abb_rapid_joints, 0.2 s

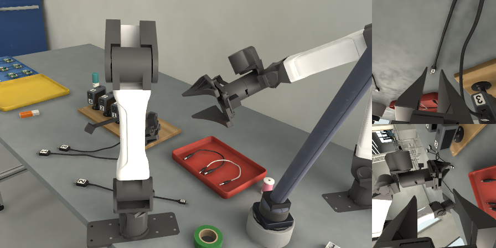R joints 48 6 117 2 50 -114, 326 114 169, -5 90 -44, 4 -44 -90, 75. L joints 5 2 124 56 75 -101, 317 278 21, -7 -25 -97, 96 -26 0, 27. Camera -471 347 563, 84 -24 -48, -23 -97 7
T_ROB_R: MoveAbsJ [48.1,5.9,116.9,1.9,50.3,-114.4], vmax, fine, tool0;
T_ROB_R: g_MoveTo 75.0;
T_ROB_L: MoveAbsJ [4.6,2.1,124.5,56.4,75.2,-101.1], vmax, fine, tool0;
T_ROB_L: g_MoveTo 27.0;

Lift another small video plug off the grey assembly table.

T_ROB_L: MoveAbsJ [4.6,2.6,125.2,55.0,75.2,-101.1], vmax, fine, tool0;
